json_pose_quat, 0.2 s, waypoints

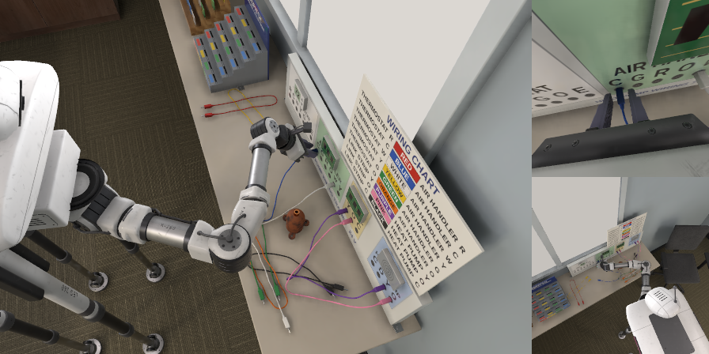R 840 218 877, 69 13 -71, 19 -98 0, 28. Base. Camera 609 -462 1850, 6 52 -85, 99 -12 0
{"arm": {"position": [0.840, 0.218, 0.877], "rotation": [0.036, -0.920, -0.090, -0.380], "gripper": 0.028}, "base": [0.000, 0.000, 0.000]}

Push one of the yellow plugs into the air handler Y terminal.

{"arm": {"position": [0.833, 0.218, 0.890], "rotation": [0.034, -0.920, -0.086, -0.380], "gripper": 0.032}}
